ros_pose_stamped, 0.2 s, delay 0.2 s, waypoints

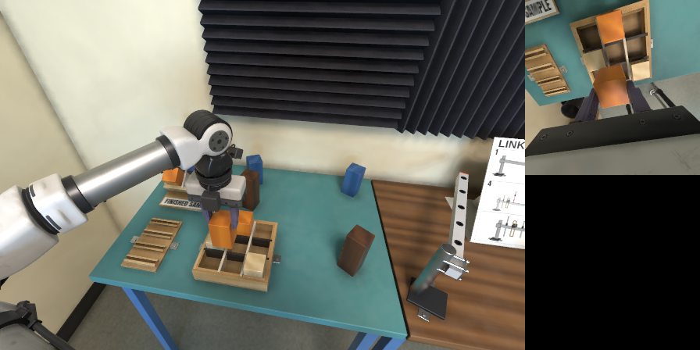R 643 7 177, 0 -1 -100, -36 -93 1, 48. Base. Camera 254 -15 613, 77 -14 -63, -18 -98 0
pose: {position: {x: 0.6428, y: 0.0067, z: 0.1766}, orientation: {x: 0.983, y: -0.183, z: 0.002, w: 0.003}}
gripper: {position: 0.0483}
base: {forward: 0.0000, left: 0.0000, turn_left: 0.000}

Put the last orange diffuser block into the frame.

pose: {position: {x: 0.6372, y: 0.0476, z: 0.1211}, orientation: {x: 0.982, y: -0.188, z: 0.001, w: 0.002}}
gripper: {position: 0.0383}
base: {forward: -0.0007, left: 0.0001, turn_left: 0.000}
